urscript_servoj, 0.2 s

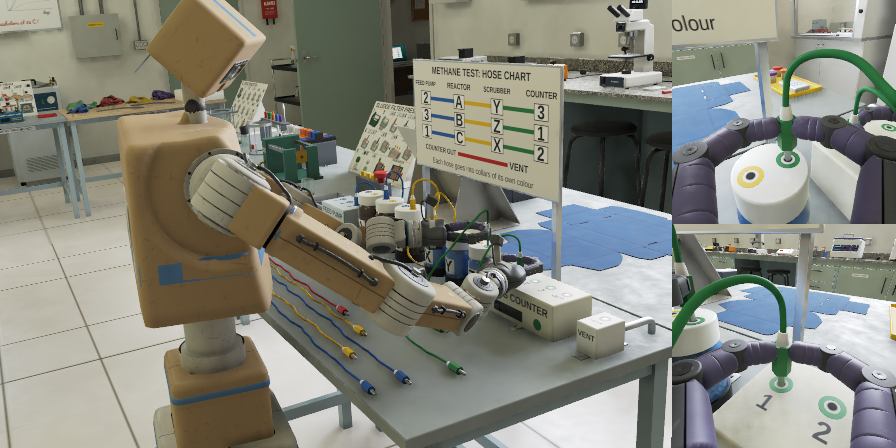R joints 53 19 -80 59 21 7 151, 647 -59 112, 78 62 0, 62 -78 0, 7, tips 0 -13 130, 0 11 131. L joints 52 14 -84 76 37 -26 139, 625 31 151, 93 -37 0, -37 -93 0, 7, tips 0 13 130, 0 -10 131. Torso joints 445. Base. Camera -122 -1327 629, 27 92 -28, 95 -30 -7
servoj([0.9304, 0.3298, -1.4050, 1.0345, 0.3679, 0.1166, 2.6422]) # right
rq_move(240) # right
set_thumb([0.000, -0.013, 0.130]) # right
set_index([0.000, 0.011, 0.131]) # right
servoj([0.9069, 0.2493, -1.4721, 1.3332, 0.6539, -0.4549, 2.4214]) # left
rq_move(241) # left
set_thumb([0.000, 0.013, 0.130]) # left
set_index([0.000, -0.010, 0.131]) # left
set_torso([0.445])
set_base([0.000, 0.000, 0.0000])

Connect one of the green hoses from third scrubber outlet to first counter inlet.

servoj([0.9068, 0.3097, -1.3660, 1.0007, 0.3508, 0.1465, 2.6123]) # right
rq_move(255) # right
set_thumb([0.000, 0.004, 0.118]) # right
set_index([0.000, -0.016, 0.110]) # right
servoj([0.8953, 0.2388, -1.4782, 1.3056, 0.6636, -0.4353, 2.4254]) # left
rq_move(255) # left
set_thumb([0.000, -0.005, 0.117]) # left
set_index([0.000, 0.017, 0.110]) # left
